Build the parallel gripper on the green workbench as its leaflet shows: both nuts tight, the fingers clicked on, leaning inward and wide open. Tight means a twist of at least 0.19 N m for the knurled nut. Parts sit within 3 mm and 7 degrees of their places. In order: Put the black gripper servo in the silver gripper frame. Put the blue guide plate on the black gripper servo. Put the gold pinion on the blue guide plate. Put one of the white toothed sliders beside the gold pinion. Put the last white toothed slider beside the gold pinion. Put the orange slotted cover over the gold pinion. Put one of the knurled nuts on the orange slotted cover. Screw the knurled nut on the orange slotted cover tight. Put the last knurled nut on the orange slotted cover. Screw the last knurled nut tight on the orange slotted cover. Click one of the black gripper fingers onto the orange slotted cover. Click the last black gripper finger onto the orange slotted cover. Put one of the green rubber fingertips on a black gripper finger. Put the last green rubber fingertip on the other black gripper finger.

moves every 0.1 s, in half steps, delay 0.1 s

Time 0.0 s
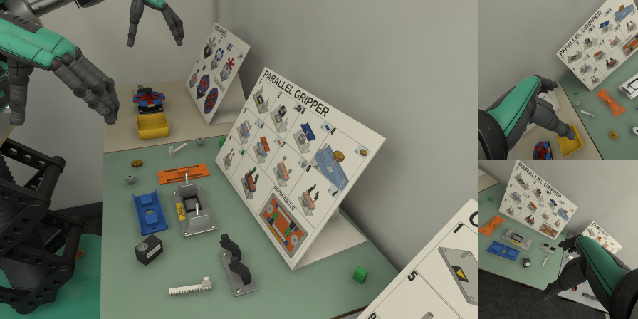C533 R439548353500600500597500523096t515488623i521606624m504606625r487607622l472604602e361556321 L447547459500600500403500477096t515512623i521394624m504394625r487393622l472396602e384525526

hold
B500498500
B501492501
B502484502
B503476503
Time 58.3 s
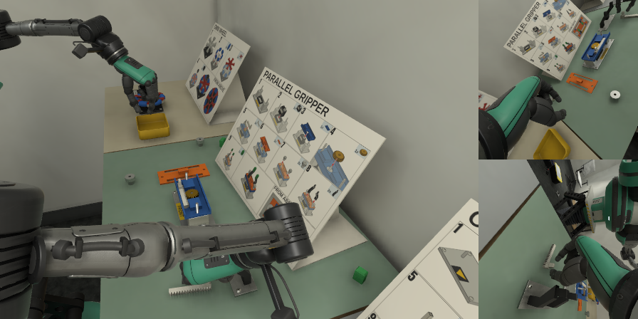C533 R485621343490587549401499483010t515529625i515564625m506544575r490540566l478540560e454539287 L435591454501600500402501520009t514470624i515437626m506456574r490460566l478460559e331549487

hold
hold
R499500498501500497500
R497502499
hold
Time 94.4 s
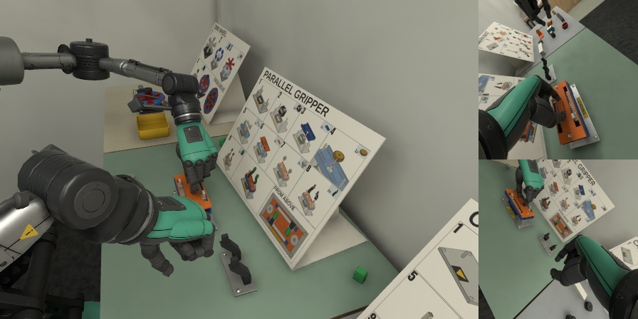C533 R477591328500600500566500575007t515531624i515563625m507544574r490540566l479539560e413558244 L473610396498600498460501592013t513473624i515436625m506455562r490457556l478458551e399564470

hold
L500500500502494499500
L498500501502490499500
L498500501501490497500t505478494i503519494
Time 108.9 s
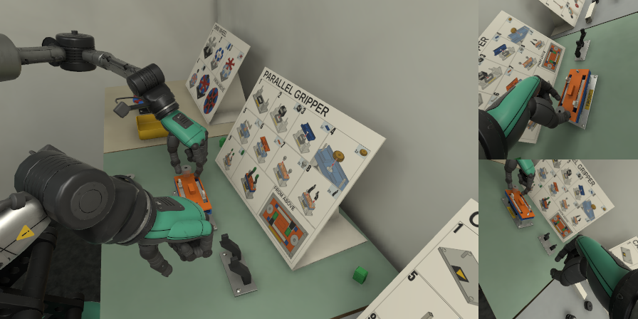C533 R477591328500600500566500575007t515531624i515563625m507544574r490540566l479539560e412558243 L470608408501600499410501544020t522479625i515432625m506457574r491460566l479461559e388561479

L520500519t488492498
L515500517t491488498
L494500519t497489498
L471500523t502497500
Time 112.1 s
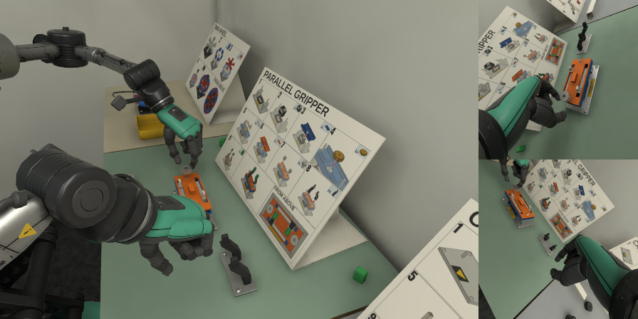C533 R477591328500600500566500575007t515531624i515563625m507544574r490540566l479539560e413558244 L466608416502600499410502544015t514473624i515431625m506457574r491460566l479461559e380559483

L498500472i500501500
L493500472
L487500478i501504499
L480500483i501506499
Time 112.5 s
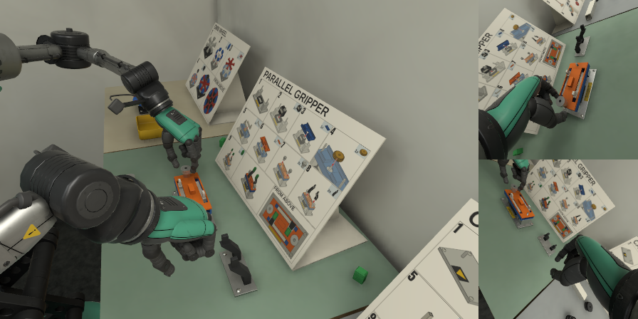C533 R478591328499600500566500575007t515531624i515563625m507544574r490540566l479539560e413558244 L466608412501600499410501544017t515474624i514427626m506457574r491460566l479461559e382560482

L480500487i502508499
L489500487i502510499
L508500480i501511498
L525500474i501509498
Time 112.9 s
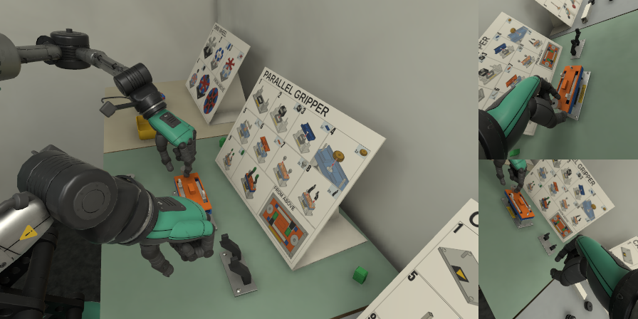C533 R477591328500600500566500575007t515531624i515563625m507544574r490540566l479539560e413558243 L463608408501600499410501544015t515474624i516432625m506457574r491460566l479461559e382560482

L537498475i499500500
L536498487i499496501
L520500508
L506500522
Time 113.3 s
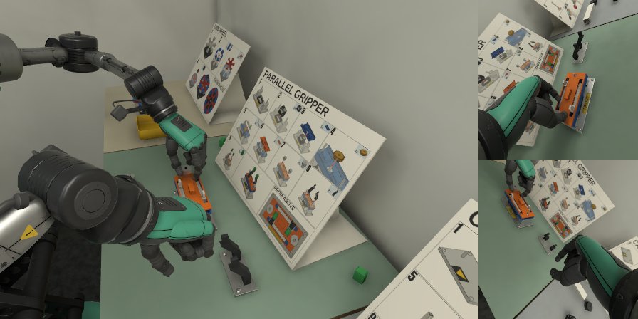C533 R478591328500600500566500575007t515531624i515563625m507544574r490540566l479539560e413558244 L470608404500600499410501544015t516475625i515434625m506457574r491460566l479461559e390561478

L502500526
L504500527t494500500i500499500
L512500525t491500500
L518500523t489498499
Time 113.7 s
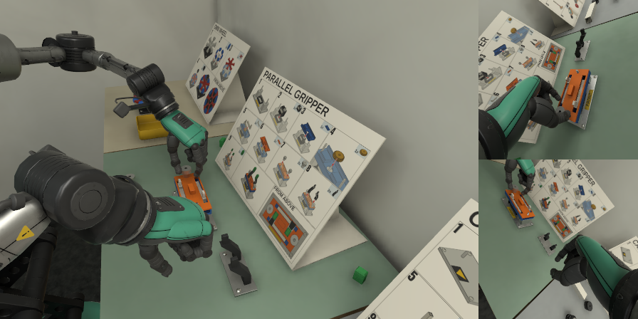C533 R477591328500600500566500575007t515531624i515563625m507544574r490540566l479539560e413558243 L470608408501600499410501544019t523478625i515432625m506457574r491460566l479461559e388561479

L520500519t488493498
L515500517t490489498
L494500519t496489498
L477500520t502496500
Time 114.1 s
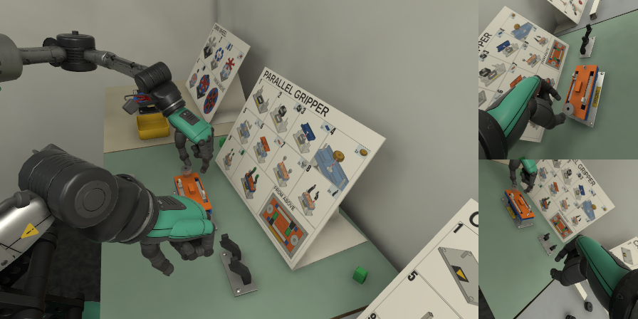C533 R478591328500600500566500575007t515531624i515563625m507544574r490540566l479539560e413558244 L473608412501600499410501544015t510475624i515432625m506457574r491460566l479461559e387561479

L482498513t505501501
hold
Lt503502500
hold
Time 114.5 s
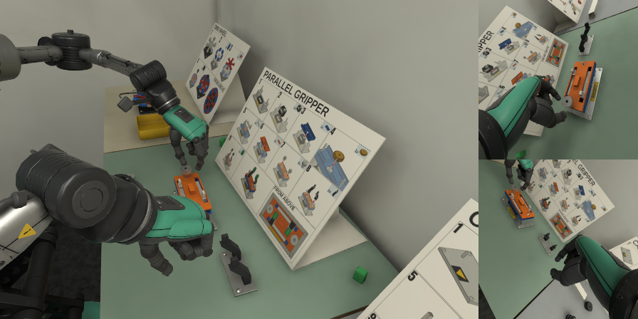C533 R477591328500600500566500575007t515531624i515563625m507544574r490540566l479539560e413558244 L470608415501600499410501544014t514474624i515432625m506457574r491460566l479461559e384561481

L493498504
L475496512e476486514
L466496512e471488514
L479496497
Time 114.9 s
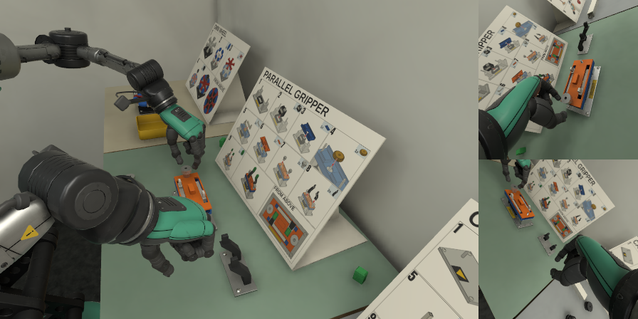C533 R478591328500600500566500575007t515531624i515563625m507544574r490540566l479539560e413558244 L468608416501600499410501544015t515474624i515432625m506457574r491460566l479461559e381559483

L493498481
L498500472
L492500470i501502500
L485500474
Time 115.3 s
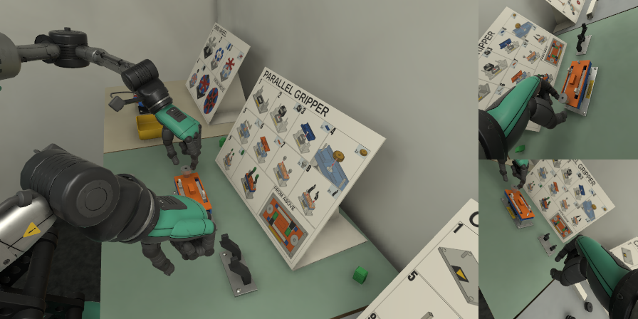C533 R478591329499600500566500575007t515531624i515563625m507544574r490540566l479539560e413558244 L466607414501600499410501543018t515475624i514427626m506457574r491460566l479461559e381559483

L480500481i502508499
L480500485501502502500i502511499
L487500486i502513498
L506500481i501515498
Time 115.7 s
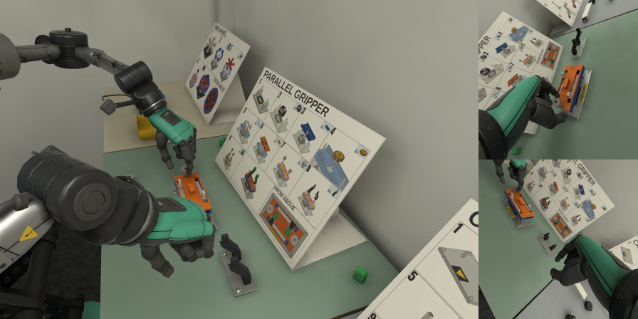C533 R478591328500600500566500575007t515531624i515563625m507544574r490540566l479539560e413558243 L463607409501600500410501544019t515475624i515425626m506457574r491460566l479461559e382560482

L526500476i501512498
L538500477
L534500488i499497500
L519500506i499494501
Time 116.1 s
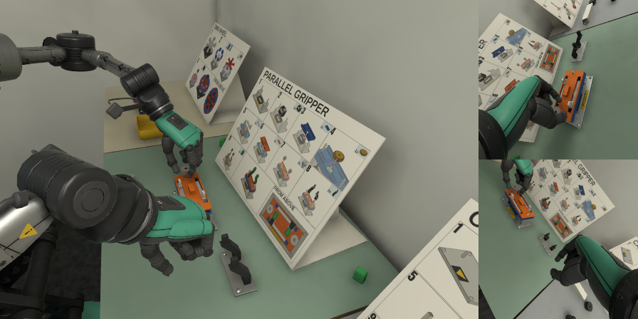C533 R477591328500600500566500575007t515531624i515563625m507544574r490540566l479539560e413558244 L468607405500600500410500544012t515475624i516439624m506457574r491460566l479461559e388560479

L506498522i499494501
L502498526
L506500526t495498500
L512500521t493497500
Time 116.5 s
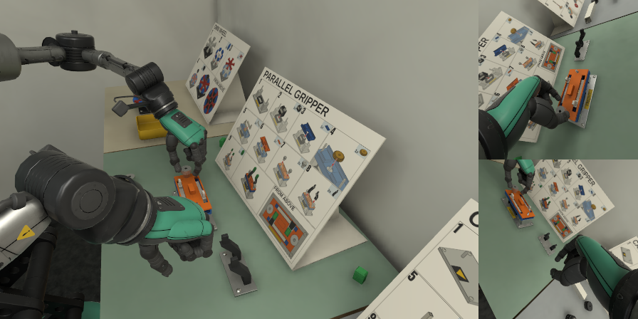C533 R477591328500600500566500575007t515531624i515563625m507544574r490540566l479539560e413558243 L469607408500600500410501544018t520477625i515432625m506457574r491460566l479461559e388561479

L518500518t492495499
L519500515t493492499
L511500514t495491499
L489500519t499493499
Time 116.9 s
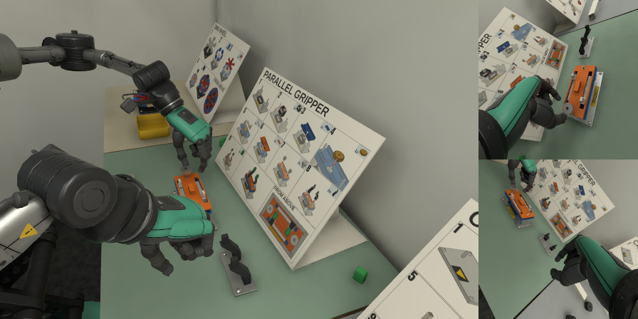C533 R477591328500600500566500575007t515531624i515563625m507544574r490540566l479539560e413558244 L472607412500600500410501544018t512477625i515432625m506457574r491460566l479461559e387560479

L469500524t502498500
L460498524t504502500e461490521
L466498512
L481500494t502503500
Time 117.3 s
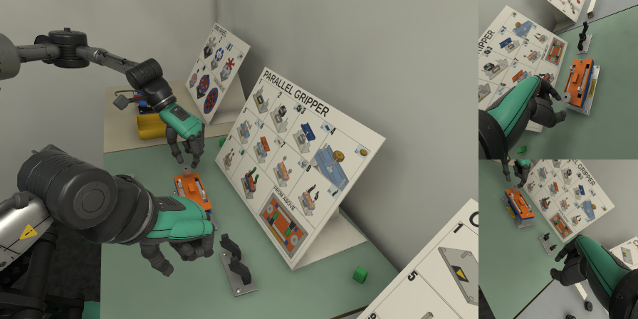C533 R477591328500600500566500575007t515531624i515563625m507544574r490540566l479539560e413558244 L467607416501600500410501544013t513472624i515432625m506457574r491460566l479461559e381560483

L494502478
L498500472
L493500472
L485500474
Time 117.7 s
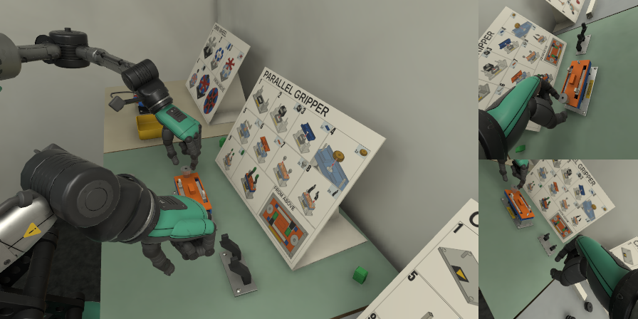C533 R478591329499600500566500575007t515531624i515563625m507544574r490540566l479539560e413558244 L466607414501600500410501544018t515475624i514427626m506457574r491460566l479461559e381559483

L481500478i502508499
L479500484i502511499
L487502486i502513498
L506502481i502514498
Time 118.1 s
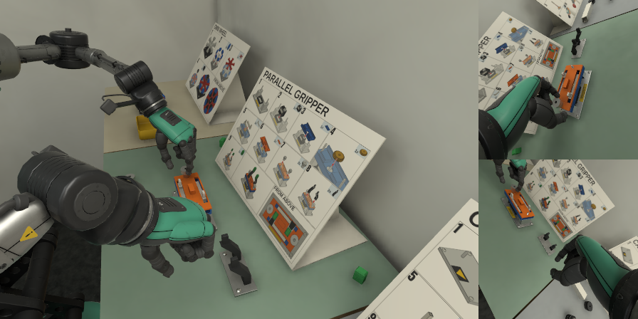C533 R478591328500600500566500575007t515531624i515563625m507544574r490540566l479539560e413558243 L463607409501600500410501544019t515475624i515425626m506457574r491460566l479461559e382560482

L524500477i501512498
L536498478i500505499
L536500487i499497500
L521500506i499494501
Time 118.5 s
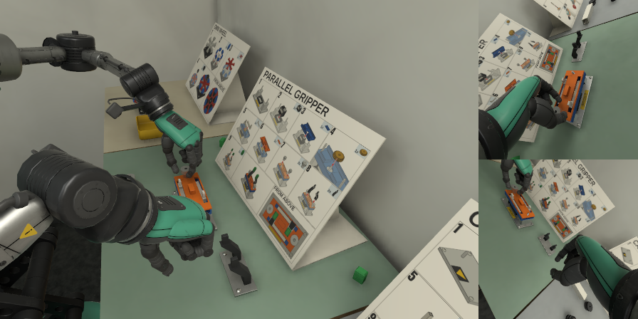C533 R477591328500600500566500575007t515531624i515563625m507544574r490540566l479539560e413558244 L468607405500600500410500544013t515475624i516438624m506457574r491460566l479461559e387561479

L506498522
L502498526t497498500
L504500527
L511502522t493497499
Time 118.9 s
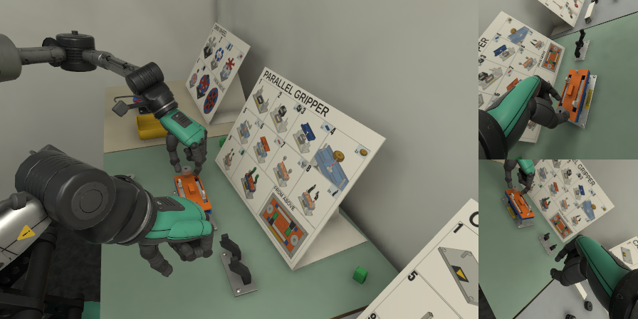C533 R477591328500600500566500575007t515531624i515563625m507544574r490540566l479539560e413558243 L469607408500600500410500544018t520478625i515433625m506457574r491460566l479461559e388561479

L518502518t492495499e502494499
L520500515t493492499e504492498
L511498513t496491499
L489500519t499493499
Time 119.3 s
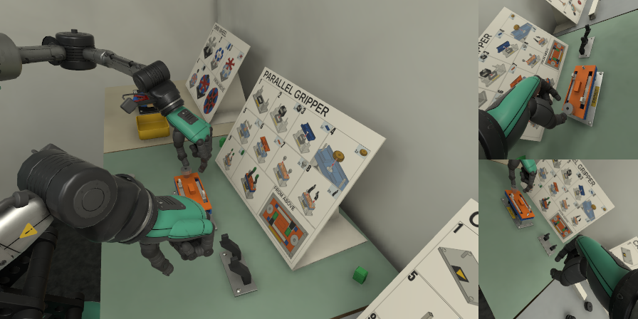C533 R478591328500600500566500575007t515531624i515563625m507544574r490540566l479539560e413558244 L473607412500600500410501544016t512475624i515432625m506457574r491460566l479461559e387560479

L470500526t502498499
L461498526t503502500
L466498512
L480500492t502503501
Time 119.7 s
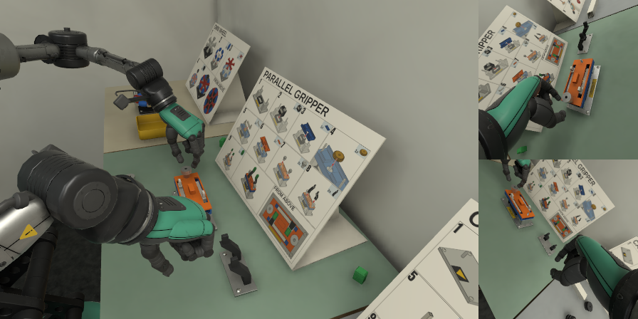C533 R477591328500600500566500575007t515531624i515563625m507544574r490540566l479539560e413557244 L467607417501600500410501544013t514473624i515432625m506457574r491460566l479461559e381559483

L494500478
L498500472
L492500470
L485500474
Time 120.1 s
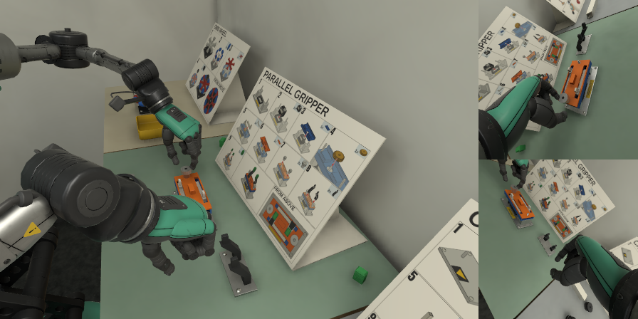C533 R478591329499600500566500575007t515531624i515563625m507544574r490540566l479539560e413557244 L466607414501600500410501543018t515475625i514427626m506457574r491460566l479461559e381560483

L481500478i502507499
L478500482i502510499
L486500485i502513499
L506502479i502515498
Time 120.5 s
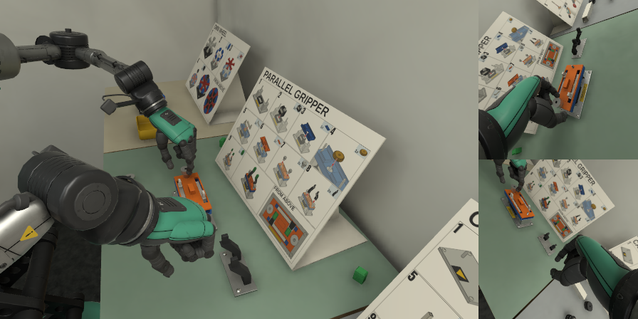C533 R478591328500600500566500575007t515531624i515563625m507544574r490540566l479539560e412557243 L463607410501600500410501544020t515475625i514423626m506457574r491460566l479461559e382560482

L526502476i501513498
L536500478i500504499
L534498488i499496501
L519498506i499494501e506492499
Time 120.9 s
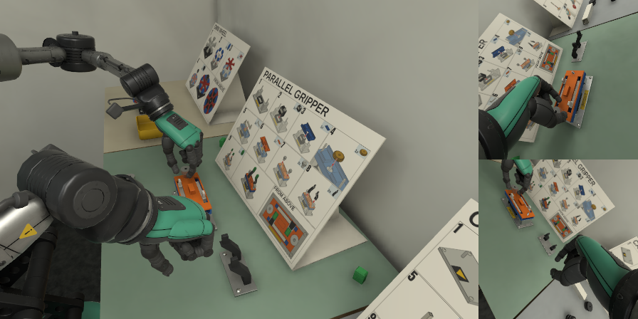C533 R478591328500600500566500575007t515531624i515563625m507544574r490540566l479539560e412557244 L468607405500600500410500544013t515475625i516437624m506457574r491460566l479461559e387561479

L506498522
L503500525
L505500524t495498499
L511500523t493497499
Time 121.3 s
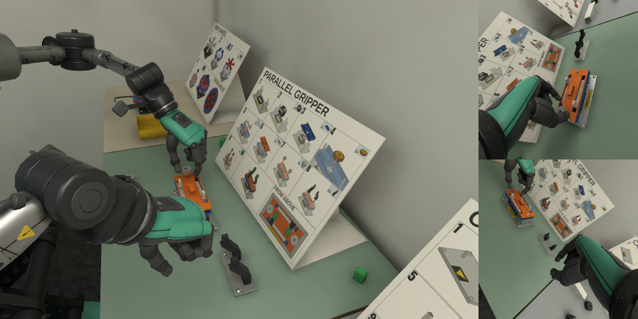C533 R477591328500600500566500575007t515531624i515563625m507544574r490540566l479539560e413558244 L469607407500600499410501544017t521476625i515432625m506457574r491460566l479461559e388560479

L517500521t490497499
L521502521t488495499
L515502522t487491498
L493502521t494490498
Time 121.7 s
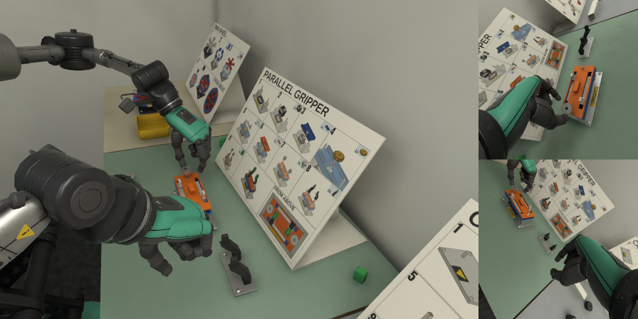C533 R477591328500600500566500575007t515531624i515563625m507544574r490540566l479539560e413558244 L472607412500600500410501544018t512477625i515432625m506457574r491460566l479461559e387560480

L477500518t502498500
L477502498t505502501
L482504482
L490504480
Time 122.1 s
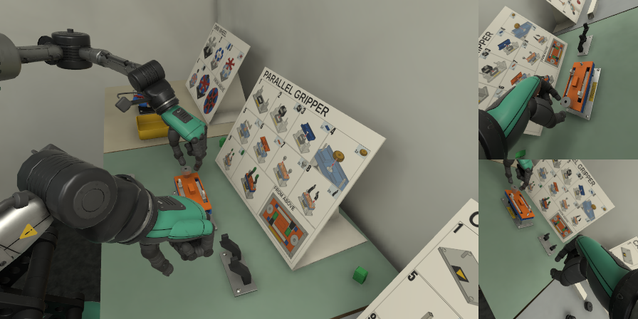C533 R477591328500600500566500575007t515531624i515563625m507544574r490540566l479539560e413558244 L469608413501600500410501544014t513473624i515432625m506457574r491460566l479461559e384560481

L496500487t501501500
L496500493
hold
hold
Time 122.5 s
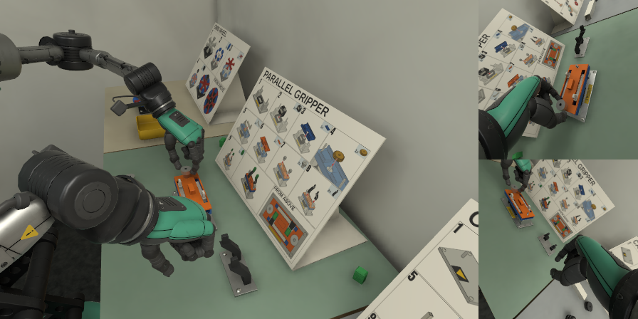C533 R478591328500600500566500575007t515531624i515563625m507544574r490540566l479539560e413558244 L468608411501600500410501544015t515475624i515432625m506457574r491460566l479461559e384560481

hold
Rt500495500i499505500 Lt500503500i500497500
Rt500492500i499507500
Ri500506500 L500498500
hold
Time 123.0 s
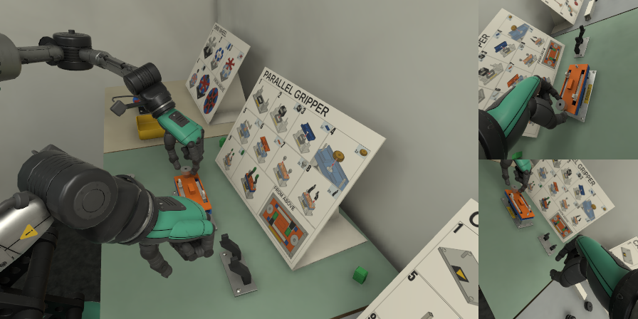C533 R478591328500600500566500575013t515527624i515567625m507544574r490540566l479539560e413558244 L467608411501600500410501544018t515477624i515430625m506457574r491460566l479461559e384561481

hold
Ri500501500
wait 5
L500498500
L500492500
L500478500
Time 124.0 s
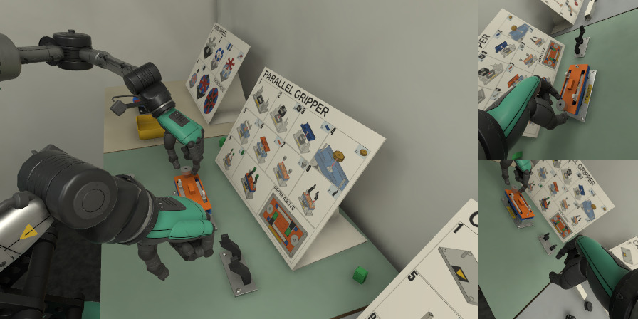C533 R478591328500600500566500575019t514523624i515570625m507544574r490540566l479539560e413558244 L468608411501600500410501544020t515478624i515429625m506457574r491460566l479461559e384560481

L500472500
Re501514502 L501482502
Re502528504
R499498498e504534507
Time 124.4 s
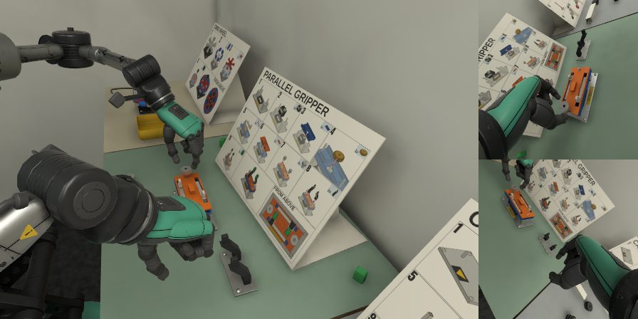C533 R477591328500600500566500575019t514523624i515570625m507544574r490540566l479539560e413559244 L468604411501600500410501544020t515478624i515429625m506457574r491460566l479461559e385559481

R499500498e504538509
Re506544513
R500500500e505550515 L498498501
R499498512500496500500e513524514 L486480518500496500500
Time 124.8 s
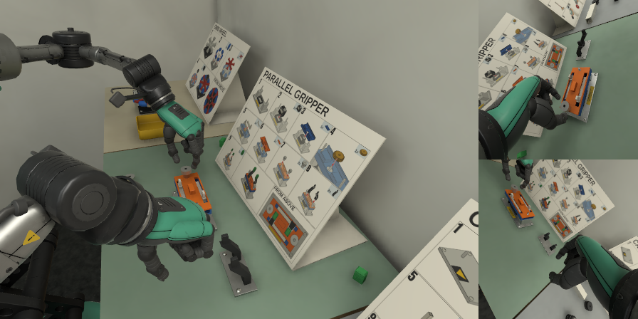C533 R477591328500600500566500575019t514523624i515570625m507544574r490540566l479539560e414568246 L468604411501600500410501544020t515478624i515429625m506457574r491460566l479461559e385559481

R497496530500492500500e523486506 L467456541500492500500
R494496547500484500500e537476511 L454452560500490500500
R494500561500476500500e547508528 L447464570500488500500
R493504572500468500500 L443474575498486501500
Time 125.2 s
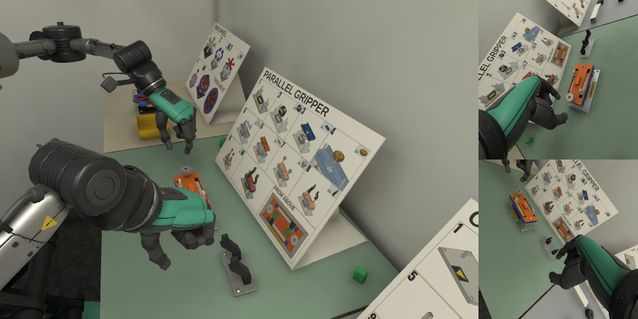C533 R477590334499600500561500580019t514523624i515570625m507544574r490540566l479539560e419568248 L462597419501600500408501540020t515478624i515429625m506457574r491460566l479461559e376556485

R493506586500458500500 L438478582498484501500
R492508593500452500500 L434484588501482502500
R489508592502448499500 L434486588501484502500
R488508590502446499500 L438488582499486503500
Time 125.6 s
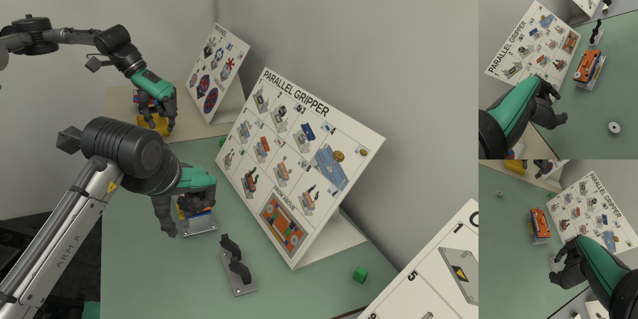C533 R475592352499600499534501594019t514523624i515570625m507544574r490540566l479539560e433579263 L448592436502600500404502528020t515478624i515429625m506457574r491460566l479461559e354552490

R491508587502444499500 L447492568501490502500
R491510587501444502500 L457494552501494502500
R491512587501446502500 L471496536
R491512587502446499500 L483498524500498500500
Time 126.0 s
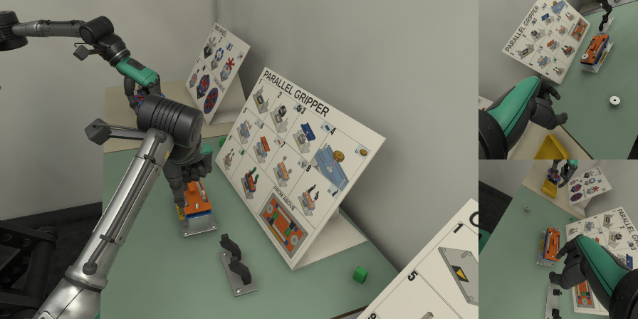C533 R473594372499600499492501600019t515523624i515570625m507544574r490540566l479539560e444584283 L437590451501600500402501521020t515478624i515429625m506457574r491460566l479461559e334549488

R492512588502446499500 L493500512
R493512590502448499500
R491514591502452499500
R491516587500458500500
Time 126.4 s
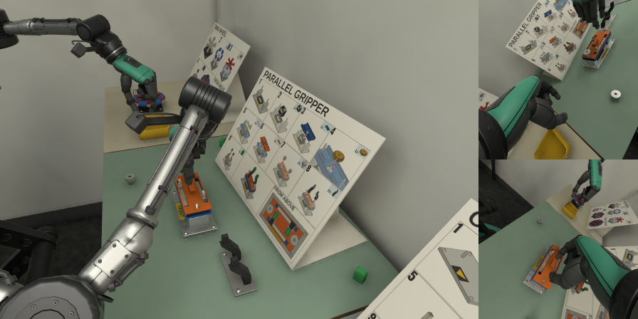C533 R471597392499600500453500588019t515523624i515570625m507544574r490540566l479539560e451583305 L434590454501600500402501520020t515478624i515429625m506457574r491460566l479461559e330548487

R492518575500468500500
R494518561502478499500e505478556
R496518538e504482527 L499498498
R498516519502498499500e502490508
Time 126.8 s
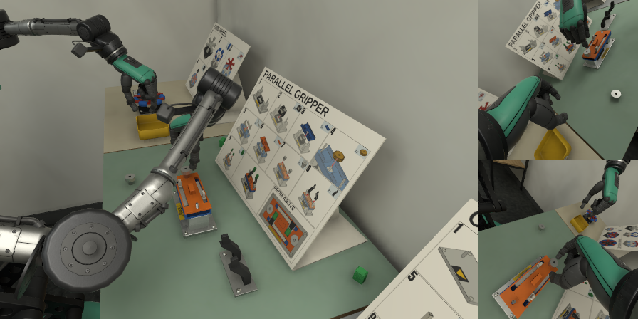C533 R468601408499600499432500573019t515523624i515570625m507544574r490540566l479539560e452579323 L434590454501600500402501520020t515478624i515429625m506457574r491460566l479461559e330548487

R501510506
R500504500
hold
hold
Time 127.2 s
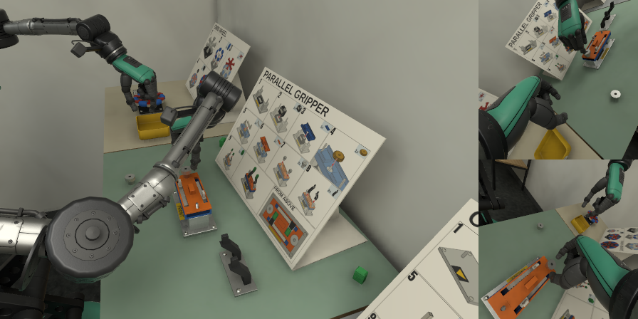C533 R468603411499600500431500572019t515523624i515570625m507544574r490540566l479539560e453577324 L434590454501600500402501520020t515478624i515429625m506457574r491460566l479461559e330548487

hold
R498506501500498500500
R496514502
R496518502
R496516502
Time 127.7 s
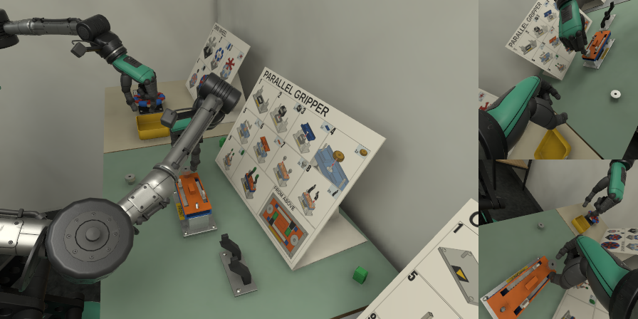C533 R468605411499600500430500572019t515523624i515570625m507544574r490540566l479539560e452578324 L434590454501600500402501520020t515478624i515429625m506457574r491460566l479461559e330548487

R496516502501498497500
R496516502
hold
R498502501
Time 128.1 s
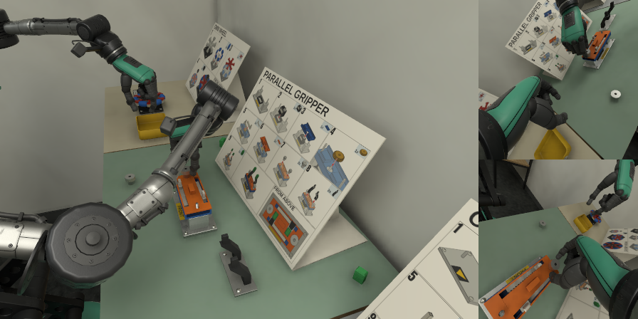C533 R467608412500600500430500571019t515523624i515570625m507544574r490540566l479539560e452580324 L434590454501600500402501520020t515478624i515429625m506457574r491460566l479461559e330548487

hold
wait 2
Rt501504500i500495500
hold
Rt501504500i500495500
